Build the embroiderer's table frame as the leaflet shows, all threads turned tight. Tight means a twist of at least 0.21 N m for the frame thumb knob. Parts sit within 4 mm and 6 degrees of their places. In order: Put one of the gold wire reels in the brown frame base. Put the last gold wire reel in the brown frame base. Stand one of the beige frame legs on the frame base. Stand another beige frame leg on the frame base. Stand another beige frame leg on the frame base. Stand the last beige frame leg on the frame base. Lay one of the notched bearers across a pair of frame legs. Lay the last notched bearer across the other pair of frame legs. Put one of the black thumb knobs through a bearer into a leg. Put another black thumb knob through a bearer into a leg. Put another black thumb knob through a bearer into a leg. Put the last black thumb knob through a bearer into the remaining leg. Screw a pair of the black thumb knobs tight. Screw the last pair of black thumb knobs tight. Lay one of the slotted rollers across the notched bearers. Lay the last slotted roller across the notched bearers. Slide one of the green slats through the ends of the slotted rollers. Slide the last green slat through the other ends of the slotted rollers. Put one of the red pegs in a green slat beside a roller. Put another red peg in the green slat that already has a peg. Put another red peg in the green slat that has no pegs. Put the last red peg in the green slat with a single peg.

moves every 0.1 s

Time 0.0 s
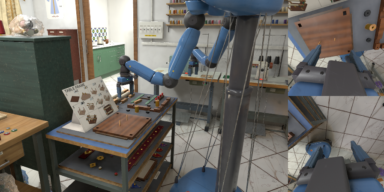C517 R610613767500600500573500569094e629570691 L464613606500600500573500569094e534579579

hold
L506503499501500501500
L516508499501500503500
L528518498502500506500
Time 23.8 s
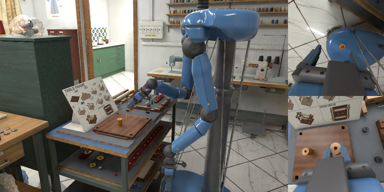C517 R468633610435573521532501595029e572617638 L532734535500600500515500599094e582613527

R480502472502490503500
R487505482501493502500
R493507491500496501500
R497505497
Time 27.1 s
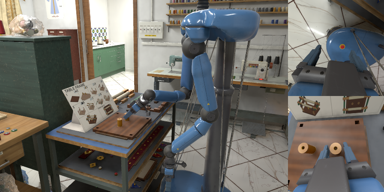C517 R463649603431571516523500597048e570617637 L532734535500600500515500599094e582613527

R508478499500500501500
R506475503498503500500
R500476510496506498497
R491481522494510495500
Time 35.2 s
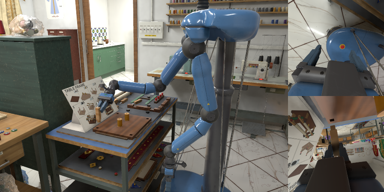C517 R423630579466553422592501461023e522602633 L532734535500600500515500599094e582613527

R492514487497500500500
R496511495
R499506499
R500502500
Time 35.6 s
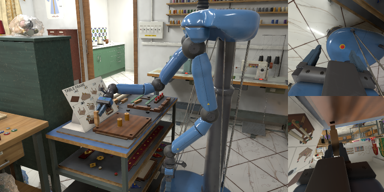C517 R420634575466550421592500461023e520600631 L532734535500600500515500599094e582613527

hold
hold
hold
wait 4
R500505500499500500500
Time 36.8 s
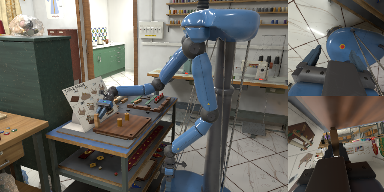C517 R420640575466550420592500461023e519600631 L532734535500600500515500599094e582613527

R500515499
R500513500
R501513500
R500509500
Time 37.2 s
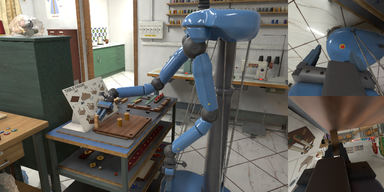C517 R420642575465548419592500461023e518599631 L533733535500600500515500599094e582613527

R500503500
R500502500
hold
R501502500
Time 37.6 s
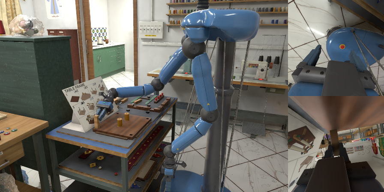C517 R420642575466549420592500461023e519600631 L532734535500600500515500599094e582613527

hold
R501502500501500499516
hold
hold
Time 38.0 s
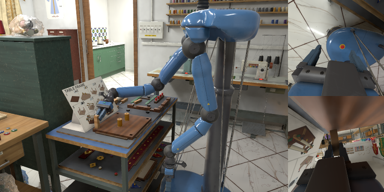C517 R420642575466549420592500461023e519600631 L532734535500600500515500599094e582613527

hold
hold
hold
R500497501
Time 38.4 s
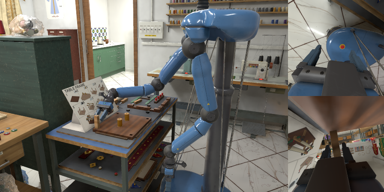C517 R420642575466550420592500461039e519600631 L532734535500600500515500599094e582613527

R502489505499500500500
R504481511
R510481520502501501500
R516486529506501500500
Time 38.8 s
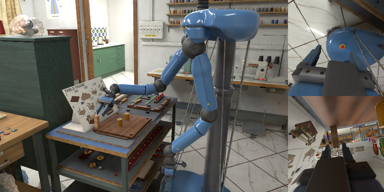C517 R424635582465551422592501460039e523603633 L532734535500600500515500599094e582613527

R520492541510502499500
R522496551514502499500
R523500557517502498500
R522503560519503496500
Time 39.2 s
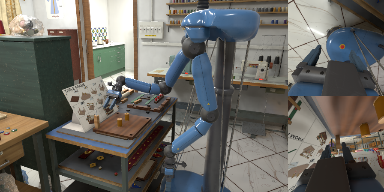C517 R432634601464566434590507458039e532608638 L532734535500600500515500599094e582613527

R520504562520503495500
R518504563522502494497
R517505564523502493500
R515505564523502492500
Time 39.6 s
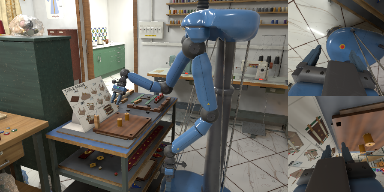C517 R441636633469588464589514458036e535609643 L532734535500600500515500599094e582613527

R514505565523502491500
R513505566524502490500
R512504567524502489500
R511504567524502488500
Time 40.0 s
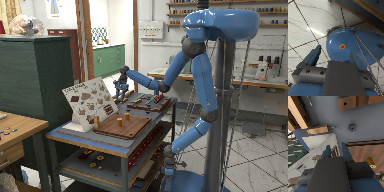C517 R446637658480598493590515460036e531607646 L532734535500600500515500599094e582613527

R509504567523501487500
R508504566522501485500
R506504566522502484500
R503504563520502485500
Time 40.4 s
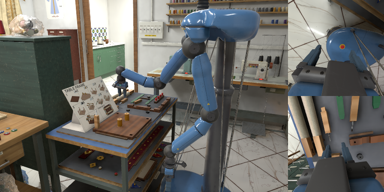C517 R450640691505595530592507461036e524602651 L532734535500600500515500599094e582613527

R500505555516501486500
R498507544513501488500
R498508529509500492500
R498508515505500496500
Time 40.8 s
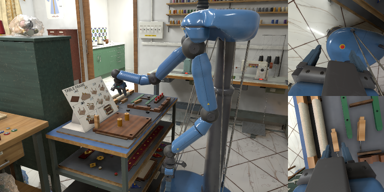C517 R450643707519588544592500460036e515595656 L532734535500600500515500599094e582613527

R498505506
R499502502
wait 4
R500500500
hold
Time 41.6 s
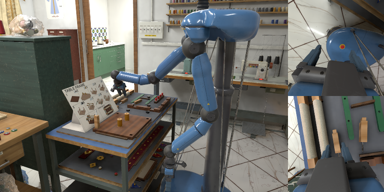C517 R449644708520587545592500460036e514593657 L532734535500600500515500599094e582613527

hold
R501508500
R501517500
R501521500
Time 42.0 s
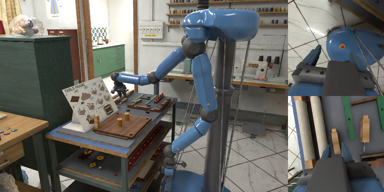C517 R449649708520587545592500460036e514593657 L532734535500600500515500599094e582613527

R500520500
R500517500
R500512499
R500506499
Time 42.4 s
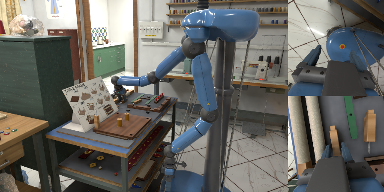C517 R450656708520587545592500460036e513593657 L532734535500600500515500599094e582613527

R500502500
hold
R500499500500500499464
hold
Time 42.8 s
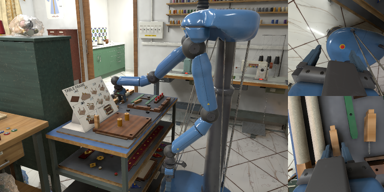C517 R449656708520587545592499460036e513592657 L532734535500600500515500599094e582613527

hold
hold
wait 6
R501500500
hold
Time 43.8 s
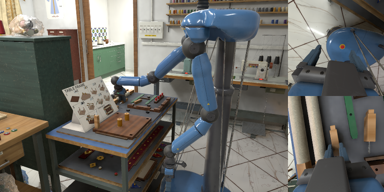C517 R449656708520587545592499460023e513592657 L532734535500600500515500599094e582613527

hold
R501488500
R501475498500500501500
R501465492499499503500
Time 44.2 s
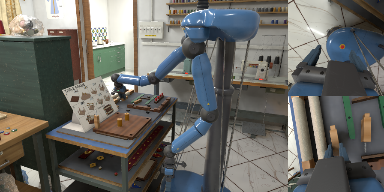C517 R450651708520587545592500460023e514594657 L532734535500600500515500599094e582613527

R502461482497499506500
R503463468495498510500
R505468456492497514500
R507475446489497516500
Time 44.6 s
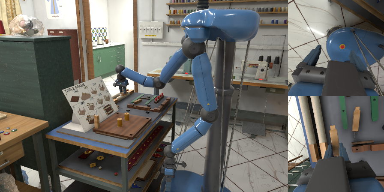C517 R451633692501593537592514464023e523602651 L532734535500600500515500599094e582613527

R507480440486498517500
R507484437484497517500
R508486436482497516500
R509488434480497514500
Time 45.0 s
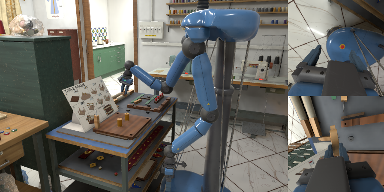C517 R455626664476596512589527462023e536609645 L532734535500600500515500599094e582613527

R509489433479497514500
R509490433479497513500
R509491432478496511500
R510492432477496509500
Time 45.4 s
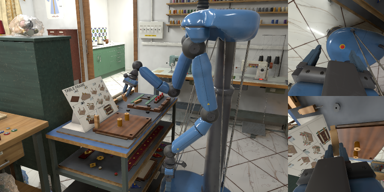C517 R460622634459589481585531458023e548614640 L532734535500600500515500599094e582613527

R510492432476496507500
R511492432477495506500
R512492433478495505500
R512494433478496503500
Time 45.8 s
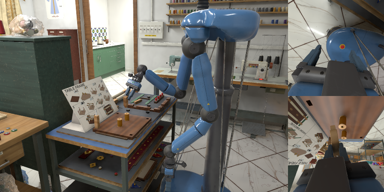C517 R464619608454576454586524455023e559616637 L532734535500600500515500599094e582613527

R512495433479495501500
R513497433481495500500
R513500435483496499500
R513505437485496498500
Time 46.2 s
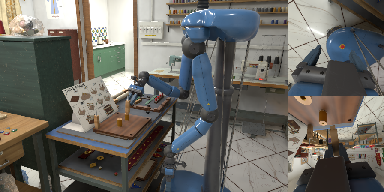C517 R471618576459558430589510456023e565617636 L532734535500600500515500599094e582613527

R513509439487495497500
R512516447490496497500
R509522458493498497500
R506526473496499498500
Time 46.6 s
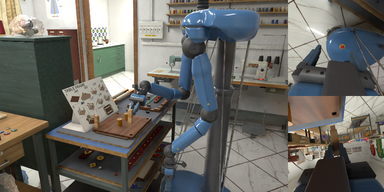C517 R475624556464551422592502460023e565617635 L532734535500600500515500599094e582613527

R503527485498499499500
R502522493499499499500
R501515497
R500508499
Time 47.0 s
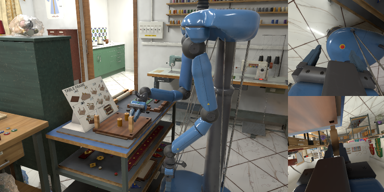C517 R476634552466550420592500461023e566617635 L532734535500600500515500599094e582613527

hold
R500501500
hold
hold
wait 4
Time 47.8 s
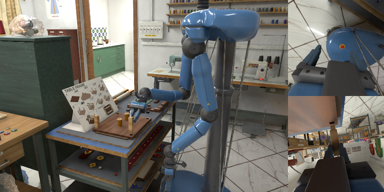C517 R476634552466550420592500461023e566617635 L532734535500600500515500599094e582613527

R499505499
R498510499
R499511499500501500500
R500511500
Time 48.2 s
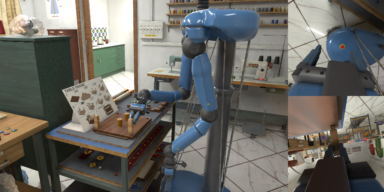C517 R475638551466550420592500460023e566617635 L532734535500600500515500599094e582613527

R500513501
R500519500501500499500
R499520499
R500517499
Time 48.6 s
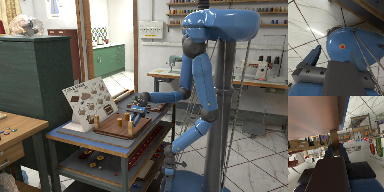C517 R475642552465548420592500460023e567617635 L532734535500600500515500599094e582613527

R500508500
R500503500
R500501500
hold
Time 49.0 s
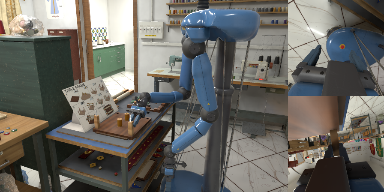C517 R475642551465549420592500460023e567617635 L532734534500600500515500599094e582613527

hold
hold
R500501500501500499516
hold
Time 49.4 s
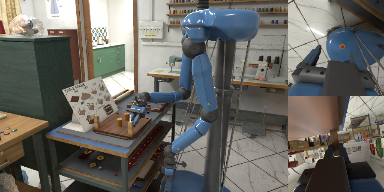C517 R475642551465549420592500460023e566617635 L532734535500600500515500599094e582613527

hold
hold
hold
hold
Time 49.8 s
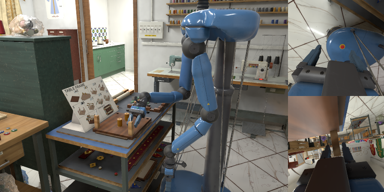C517 R475642551466550421592499460039e566617635 L532734535500600500515500599094e582613527

R501495503
R503487506499500501500
R507483510
R511484513
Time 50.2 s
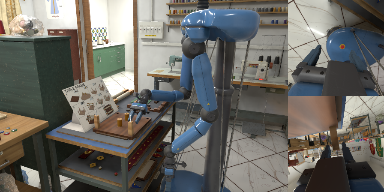C517 R478636555465549420592500460039e569617636 L532734535500600500515500599094e582613527

R516490517
R522497519
R522503517
R516506512
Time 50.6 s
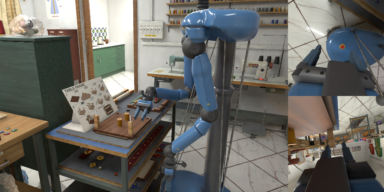C517 R486636562465549420592500460039e578617641 L532734535500600500515500599094e582613527

R509505506
R504502502
hold
hold
L500499500
